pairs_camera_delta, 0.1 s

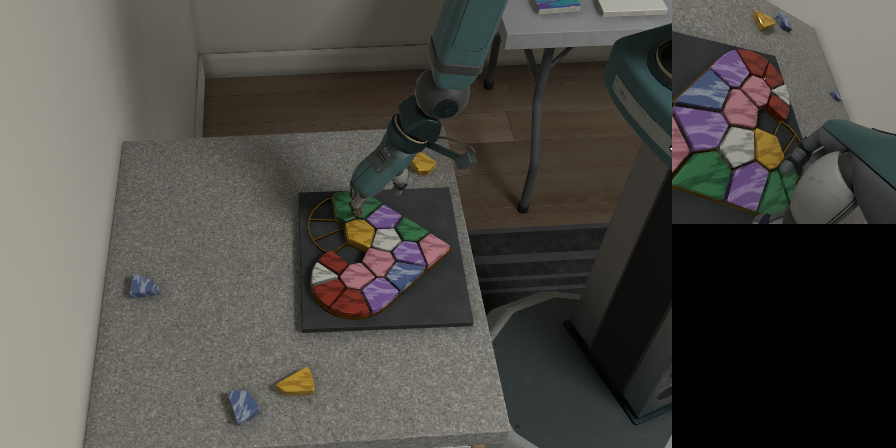R 66 -38 1335, 5 39 92, -87 47 -15, 34, tips 16 13 124, 15 80 125, 6 44 74. Base. Camera 1063, 0 -64 -77

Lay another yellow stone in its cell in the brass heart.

position x=+23 y=-27 z=+26 rotation rx=-7.5 ry=+11.6 rz=+14.9 grip=-1 thumb thumb_x=+0 thumb_y=+0 thumb_z=+0 index index_x=+0 index_y=+0 index_z=+0 middle middle_x=+0 middle_y=+0 middle_z=+0 | base forward=+0 left=+0 turn_left=+0.0
